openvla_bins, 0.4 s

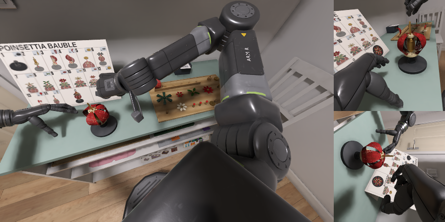R -204 -75 448, -18 -9 98, -98 11 -17, 22, tips 16 21 107, 16 73 108, 7 44 74, -10 40 66, -21 39 60. L -444 50 484, 48 53 70, -48 82 -30, 96, tips 15 12 123, 21 -106 124, 4 -106 125, -13 -107 122, -28 -104 102. Base. Head -43 49. Camera 1309, 7 -60 -80

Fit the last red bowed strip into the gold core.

174 91 173 126 123 121 59 128 128 128 128 128 128 128 128 128 128 128 128 128 128 128 128 128 128 128 128 128 255 128 128 128 128 128 128 128 128 128 128 128 128 128 128 128 128 128 128 128 128
